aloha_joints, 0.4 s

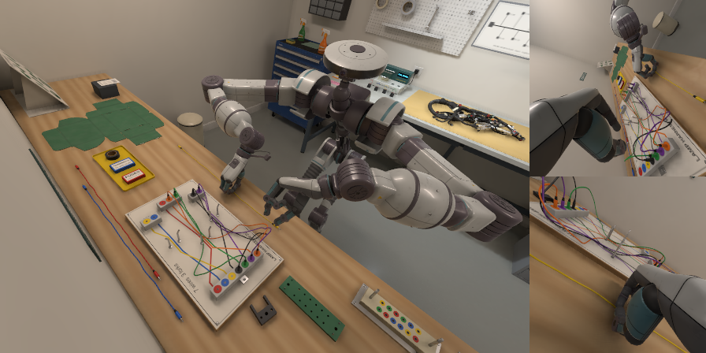R joints 112 57 -91 133 -139 80 -98, 633 -149 0, 4 0 -100, 100 -1 4, 0, tips 24 50 134, 28 65 134, 8 54 93. L joints 121 62 -75 113 99 -47 -50, 751 164 225, 60 -10 -79, 0 99 -13, 9, tips 21 -37 153, 23 -79 155, 9 -54 93. Torso joints 355. Base. Camera 1136 402 777, -59 -45 -67, -68 73 11
[2.109, 1.084, -1.310, 1.976, 1.721, -0.814, -0.880, 0.08, 0.021, -0.037, 0.153, 0.023, -0.079, 0.155, 0.009, -0.054, 0.093, 1.960, 0.987, -1.582, 2.326, -2.433, 1.393, -1.709, 0.00, 0.024, 0.050, 0.134, 0.028, 0.065, 0.134, 0.008, 0.054, 0.093, 0.355, 0.000, 0.000, 0.000]

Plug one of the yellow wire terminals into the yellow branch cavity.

[2.109, 1.083, -1.310, 1.974, 1.722, -0.814, -0.881, 0.08, 0.021, -0.037, 0.153, 0.023, -0.079, 0.155, 0.009, -0.054, 0.094, 1.957, 0.987, -1.585, 2.325, -2.434, 1.393, -1.711, 0.06, 0.025, 0.038, 0.133, 0.026, 0.081, 0.135, 0.008, 0.054, 0.093, 0.355, 0.000, 0.000, 0.000]
